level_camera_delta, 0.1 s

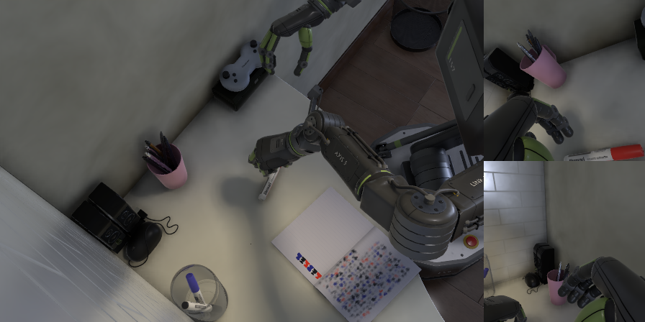R -6 988 634, -19 72 -66, -96 -29 -4, 42, tips 15 18 124, 21 76 126, 4 76 126, -12 76 122, -28 78 109. L -38 1157 491, -1 100 -4, 100 0 -8, 35, tips 15 -22 124, 24 -71 125, 6 -71 125, -9 -40 65, -21 -39 59. Camera 1259, -9 91 39, 100 10 0

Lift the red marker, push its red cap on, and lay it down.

R501500499500500500501t500499501i500500500m500501500r500500500l500500500 L520469489500500500499t500500500i500500500m500500500r500500500l499500500
